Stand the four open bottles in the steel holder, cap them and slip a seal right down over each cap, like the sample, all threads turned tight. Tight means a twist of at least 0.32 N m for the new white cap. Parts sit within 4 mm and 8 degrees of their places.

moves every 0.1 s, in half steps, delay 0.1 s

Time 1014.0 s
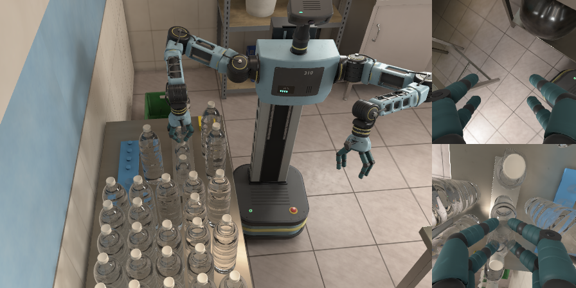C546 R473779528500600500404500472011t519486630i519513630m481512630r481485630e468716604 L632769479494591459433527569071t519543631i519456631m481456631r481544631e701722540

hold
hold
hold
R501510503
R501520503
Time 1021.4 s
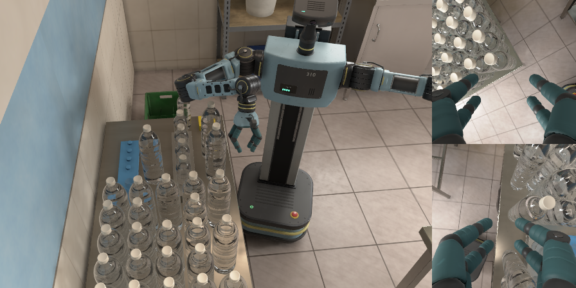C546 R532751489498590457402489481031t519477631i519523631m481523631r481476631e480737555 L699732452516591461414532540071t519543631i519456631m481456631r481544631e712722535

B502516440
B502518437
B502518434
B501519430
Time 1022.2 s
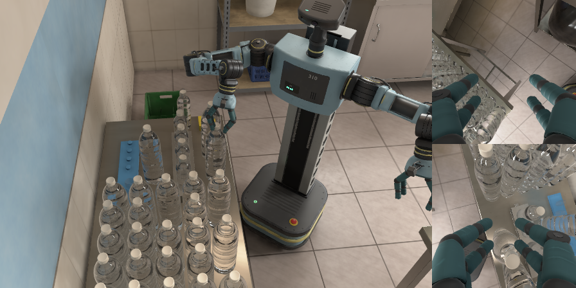C546 R510751516482590461402489519031t519477631i519523631m481523631r481476631e487737596 L651732419500591458435532569071t519543631i519456631m481456631r481544631e694722491

B503522418
B503523416
B503524414
B502524413
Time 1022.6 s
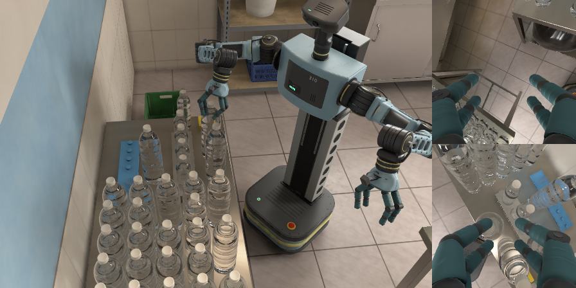C546 R501751535474590466410489541031t519477631i519523631m481523631r481476631e498737619 L616732408490591459453532582071t519543631i519456631m481456631r481544631e675722468

B503524412
B503524411
B503524410
B503525409
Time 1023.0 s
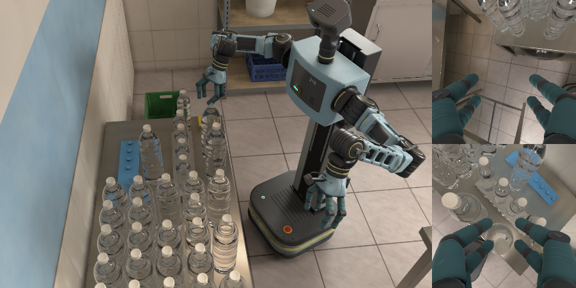C546 R498751558466590474423489563031t519477631i519523631m481523631r481476631e516737640 L577732406480591463476532592071t519543631i519456631m481456631r481544631e649722449

B503525409
B503525408
B503525408
B503525409
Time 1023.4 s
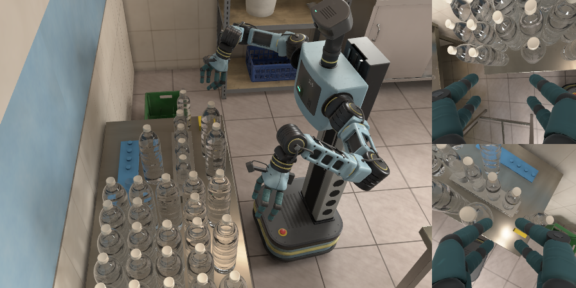C546 R501751582461590484442489581031t519477631i519523631m481523631r481476631e539737656 L537732414471591470500532595071t519543631i519456631m481456631r481544631e618722437

B503525409
B503524410
B503524410
B502524411
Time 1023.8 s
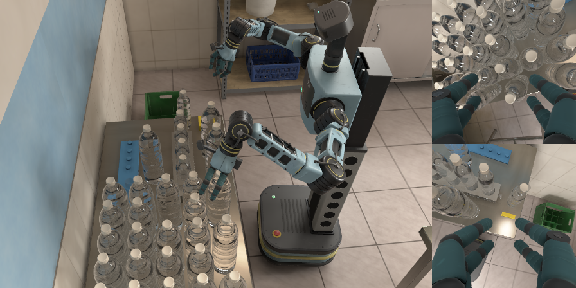C546 R510751604458590495466489593031t519477631i519523631m481523631r481476631e566737666 L500732433464591478525532591071t519543631i519456631m481456631r481544631e584722434

B502524412
B503524414
B503523416
B503522418
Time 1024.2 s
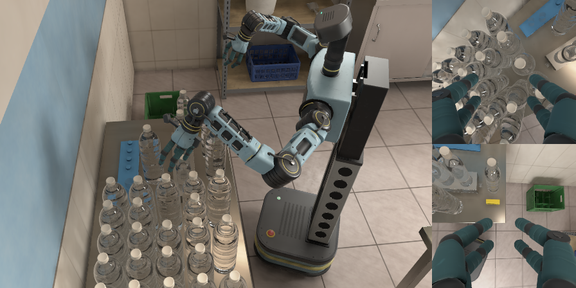C546 R524751622458590506490489599031t519477631i519523631m481523631r481476631e594737668 L471732459460591488548532582071t519543631i519456631m481456631r481544631e553722439

B502522420
B502522422
B502521424
B502520426
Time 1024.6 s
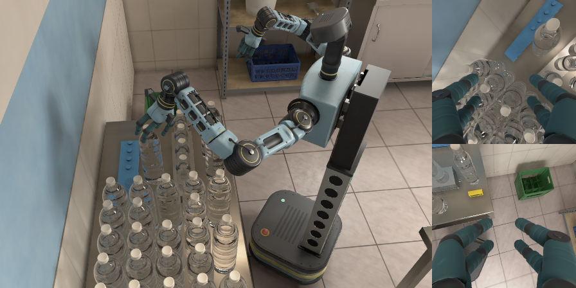C546 R540751636460590515514489598031t519477631i519523631m481523631r481476631e619737663 L451732490458591498565532569071t519543631i519456631m481456631r481544631e526722450

B502519429
B502518432
B502517435
B502517438
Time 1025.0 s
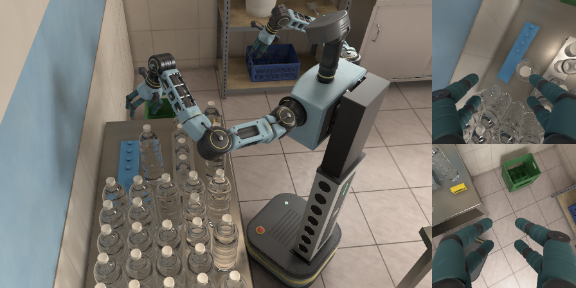C546 R557751644464590523534489594031t519477631i519523631m481523631r481476631e640737655 L439732519458591506578532554071t519543631i519456631m481456631r481544631e504722466

B501516442
B501515446
B501514449
B501513453
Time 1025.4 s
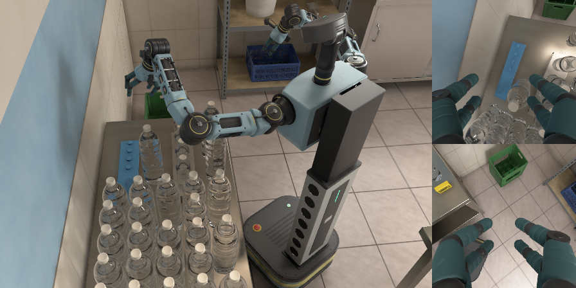C546 R572751648469590529549489586031t519477631i519523631m481523631r481476631e655737645 L435732545460591513586532539071t519543631i519456631m481456631r481544631e490722482

B501512456
B501511460
B501510464
B500509469
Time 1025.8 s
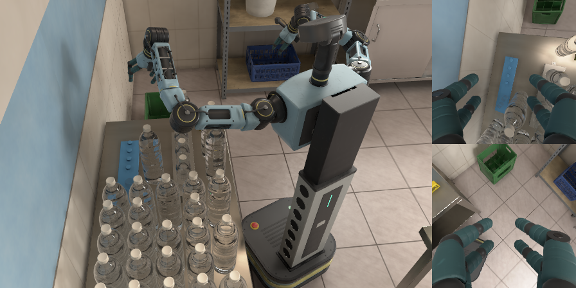C546 R583751650473590533560489579031t519477631i519523631m481523631r481476631e666737635 L434732566462591518591532528071t519543631i519456631m481456631r481544631e480722495

B500507473
B500506477
B500505481
B500504486
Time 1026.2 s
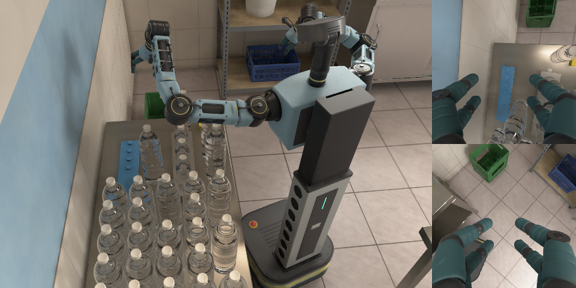C546 R591751650476590535566489574031t519477631i519523631m481523631r481476631e672737629 L435732578464591522593532520071t519543631i519456631m481456631r481544631e476722504

B500503490
B501502495
hold
hold
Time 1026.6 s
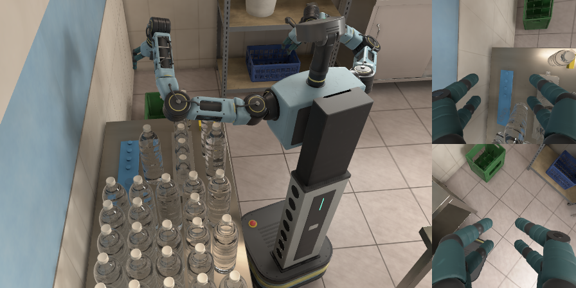C546 R594751650477590536569489572031t519477631i519523631m481523631r481476631e674737626 L436732583464591523593532517071t519543631i519456631m481456631r481544631e474722508

hold
hold
L492504504502496501500t500495500i500505500m500505500r500495500
L476514511504492499500t500488500i500512500m500512500r500488500
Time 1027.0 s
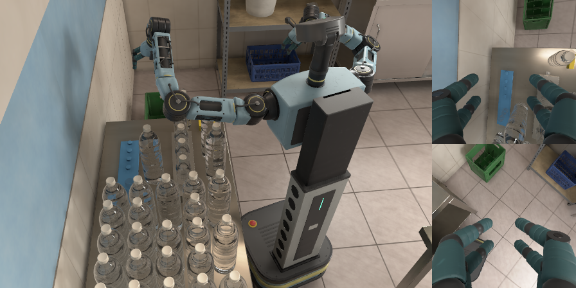C546 R593751650477590536569489572031t519477631i519523631m481523631r481476631e674737626 L436732583464591523593532517071t519543631i519456631m481456631r481544631e474722508

L449532524507484498500t500488500m500512500r500488500
L422548536511474497500t500488500i500512500m500512500r500488500
L397568541514464496500t500489500i500512500m500512500r500488500
L379586539519456493500t500498500i500503500m500503500r500497500
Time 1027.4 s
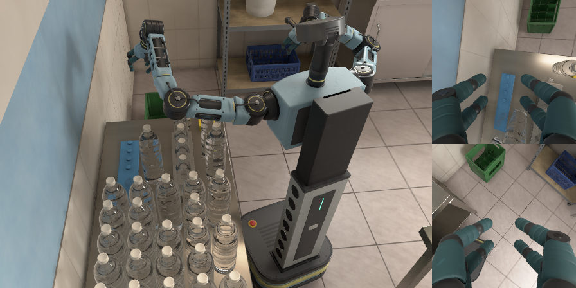C546 R593751650477590536569489572031t519477631i519523631m481523631r481476631e674737626 L427737587464590523591529528045t519529631i519469631m481469631r481531631e473722511

L373602525521450492500t500494499i500510498m500510498r500490498
L376612507524446491500t500499500i500503500m500502500r500498500
L390622478524442489500t500493499i500510498m500509498r500491498
L405628447523442486500t500498501i500502501m500501501r500498501
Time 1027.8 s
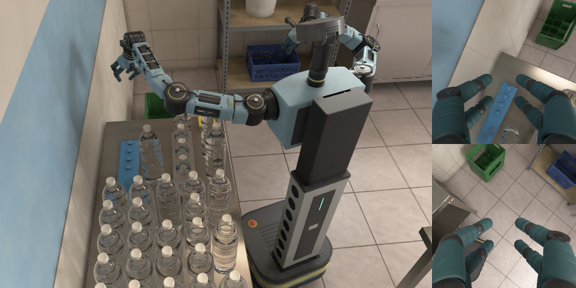C546 R593751650477590536569489572031t519477631i519523631m481523631r481476631e674737626 L407754591463590522582519555032t519524631i519476631m481476631r481524631e473724520

L430628417521444486500t500496499i500506499m500506499r500494499
L452624393519448485500t500501501i500498501m500499501r500501501
L476616375517452485500t500501500
L497608363516456484500
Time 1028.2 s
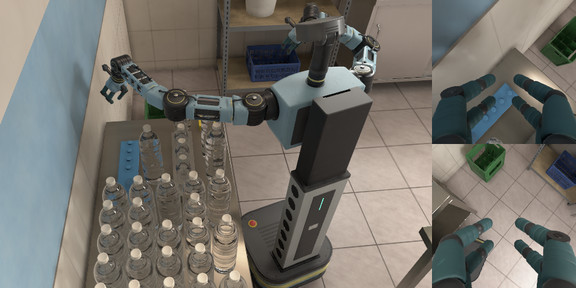C546 R593751650477590536569489572031t519477631i519523631m481523631r481476631e674737626 L395775579465591522562505578025t519521631i519480631m481480630r481520631e472730518

L511600357512460481500
L520592355510464480500
L524586357510464480500
L526582357508464480500
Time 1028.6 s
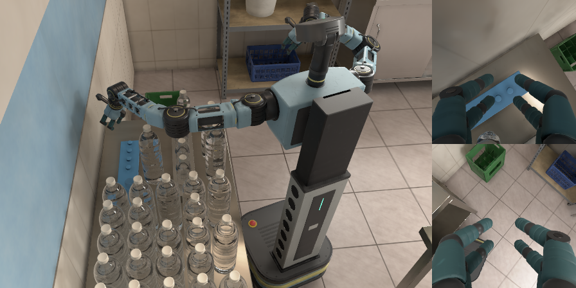C546 R593751650477590536569489572031t519477631i519523631m481523631r481476631e674737626 L396790559468592521545495589028t519522631i519478631m481478631r481522631e474733501

Re498500499 L528580358507462477500e526500431
L530574358508462475500e524500443
Re498500499 L534570360506460475500e525504447
L537564361506460475500
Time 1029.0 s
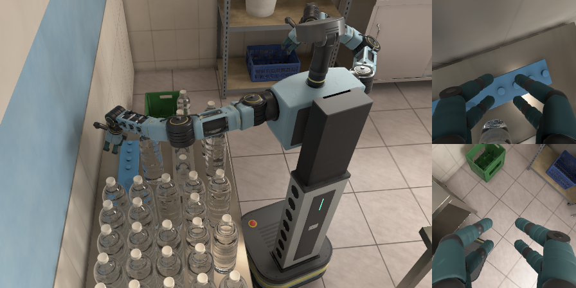C546 R593751650477590536569489572031t519477631i519523631m481523631r481476631e674737626 L400805533476595520521485597029t519522631i519478631m481478631r481522631e478733488

L539558363504458474500
L542554366503458471500
L542546373501458471500
L542538381498460472500
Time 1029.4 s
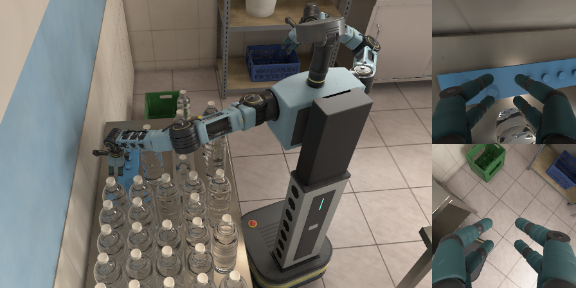C546 R593751650477590536569489572031t519477631i519523631m481523631r481476631e674737626 L407815511486597518496482598029t519522631i519478631m481478631r481522631e482733481

L536526406498468479500
L527516433498476485500
L516508461499486491500
hold
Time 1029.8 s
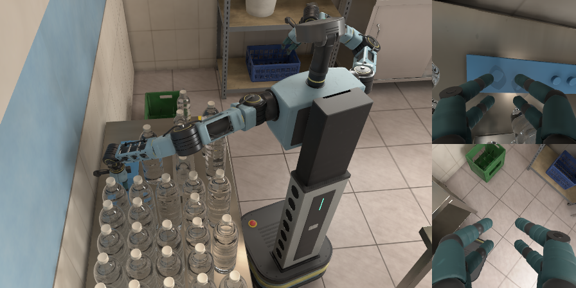C546 R593751650477590536569489572031t519477631i519523631m481523631r481476631e674737626 L412820497495599516477483596029t519522631i519478631m481478631r481522631e484733478

hold
hold
L503512503500496500500
L503526505500492500500
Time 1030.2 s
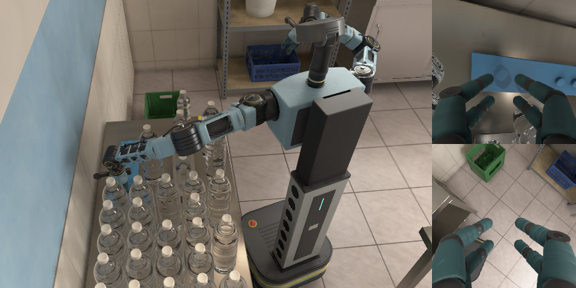C546 R593751650477590536569489572031t519477631i519523631m481523631r481476631e674737626 L412820495496599515474484595029t519522631i519478631m481478631r481522631e484733478

L502544507500490500500
L500552506500490500500
L501552504
L502542501
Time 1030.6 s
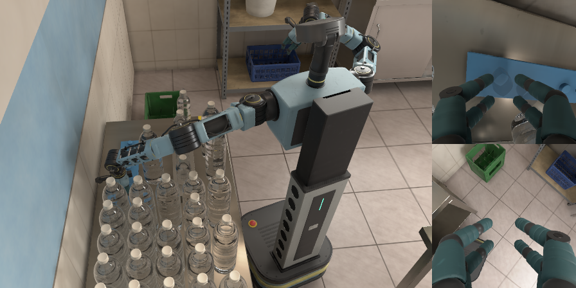C546 R593751650477590536569489572031t519477631i519523631m481523631r481476631e674737626 L412828496496599515469484594029t519522631i519478631m481478631r481522631e482735481

L503526499
hold
hold
hold
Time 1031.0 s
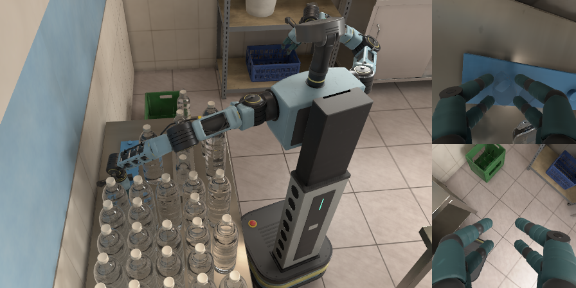C546 R593751650477590536569489572031t519477631i519523631m481523631r481476631e674737626 L412832496495599515469484594029t519522631i519478631m481478631r481522631e480737485

hold
Lt500495500i500505500m500505500r500495500
hold
Li500505500m500505500r500495500
Lt500495500i500505500m500505500r500495500
Li500505500m500505500r500495500
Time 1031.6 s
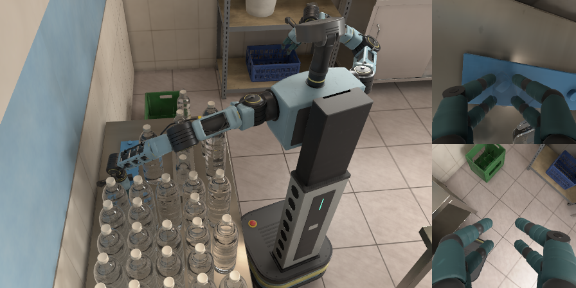C546 R593751650477590536569489572031t519477631i519523631m481523631r481476631e674737626 L412832496495599515469484594020t519518631i519482631m481482631r481518631e480737485

Lt500501500i500501500m500501500r500498500
Lt500497498i500507497m500507497r500493497
Lt500492496i500513494m500513494r500487494
Lt500488495i500518492m500518492r500482492
